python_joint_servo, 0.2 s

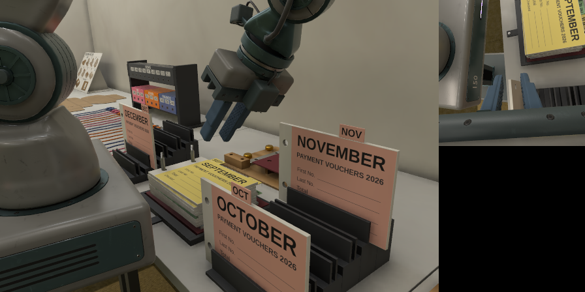R joints 17 15 -16 134 23 65 37, 297 -68 225, -26 51 -82, 97 12 -23, 24. Torso joints 559. Base. Camera 73 -509 364, 43 85 -31, 88 -47 -5
arm.servo_j([0.301, 0.267, -0.279, 2.340, 0.395, 1.134, 0.644])
arm.gripper.move(0.024)
torso.move(0.559)
base.move(0.000, 0.000, 0.000)

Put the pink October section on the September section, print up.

arm.servo_j([0.422, 0.278, -0.329, 2.342, 0.396, 1.100, 0.434])
